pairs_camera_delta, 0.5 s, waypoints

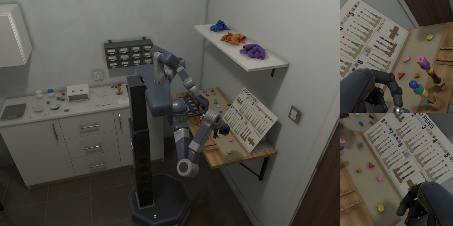R 295 139 1550, 0 82 57, 70 -41 59, 13, tips 17 27 106, 18 66 108, 6 43 74, -10 40 66, -21 39 59. L 230 0 1839, 0 82 57, -91 -23 33, 0, tips 11 -37 106, 25 -55 109, 7 -44 73, -10 -40 65, -21 -41 59. Base. Camera 2062, 0 -82 -57

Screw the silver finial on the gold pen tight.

R: position x=+0 y=+0 z=+1 rotation rx=-0.1 ry=+0.1 rz=-0.1 index index_x=+0 index_y=+0 index_z=+0 middle middle_x=+0 middle_y=+0 middle_z=+0 ring ring_x=+0 ring_y=+0 ring_z=+0 little little_x=+0 little_y=+0 little_z=+0 | L: position x=+0 y=+1 z=+1 grip=+4 thumb thumb_x=+3 thumb_y=+4 thumb_z=+0 index index_x=-2 index_y=-5 index_z=+0 middle middle_x=+0 middle_y=+0 middle_z=-1 ring ring_x=+0 ring_y=+0 ring_z=-1 little little_x=+0 little_y=+0 little_z=+0 | base forward=+0 left=+0 turn_left=+0.0
